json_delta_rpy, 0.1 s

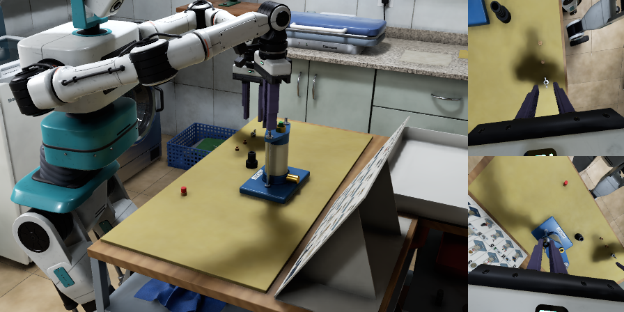R 553 -29 208, 0 0 -100, -54 84 0, 16. L 423 330 80, 0 0 -100, -99 17 0, 39. Base. Camera 822 -1281 713, -25 87 -42, 96 28 1

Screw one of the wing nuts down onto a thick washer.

{"right": {"position": {"x": -0.1, "y": 0.1, "z": -3.8}, "rotation": {"roll": 0.0, "pitch": 0.0, "yaw": 0.2}, "grip": 0.00}}
